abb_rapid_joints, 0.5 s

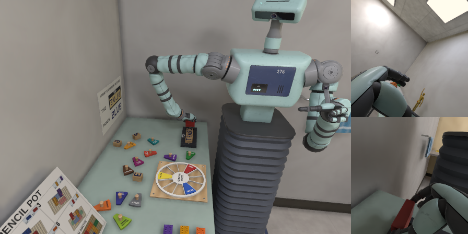R joints -39 86 -67 112 125 -33 -110, -240 -338 79, -61 5 -79, -1 100 7, 35, tips 13 8 104, 13 74 106, 5 38 52. L joints 22 0 -13 129 35 -55 88, 455 8 480, 31 -95 4, -92 -31 -24, 81, tips 13 10 103, 18 -89 104, 3 -89 105. Torso joints 333. Base. Camera 1023 -324 710, -90 -8 -43, -10 99 3
T_ROB_R: MoveAbsJ [-38.8,85.8,-66.9,111.5,124.7,-33.3,-109.6], vmax, fine, tool0;
T_ROB_R: g_MoveTo 34.9;
T_ROB_R: Set_thumb [13.3,8.4,104.5];
T_ROB_R: Set_index [12.8,73.8,105.7];
T_ROB_R: Set_middle [5.2,37.9,52.3];
T_ROB_L: MoveAbsJ [21.7,-0.2,-13.4,129.3,35.4,-54.8,87.8], vmax, fine, tool0;
T_ROB_L: g_MoveTo 80.6;
T_ROB_L: Set_thumb [12.7,10.3,103.3];
T_ROB_L: Set_index [17.8,-89.0,104.3];
T_ROB_L: Set_middle [3.4,-89.5,105.3];
Set_torso [332.8];
Set_base [0.0,0.0,0.0];

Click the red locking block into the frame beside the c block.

T_ROB_R: MoveAbsJ [-38.3,83.6,-66.2,108.9,125.7,-34.8,-110.7], vmax, fine, tool0;
T_ROB_R: g_MoveTo 19.7;
T_ROB_R: Set_thumb [13.6,25.2,102.5];
T_ROB_R: Set_index [13.8,57.3,104.7];
T_ROB_R: Set_middle [5.2,37.9,52.2];
Set_base [-0.1,-0.1,0.0];
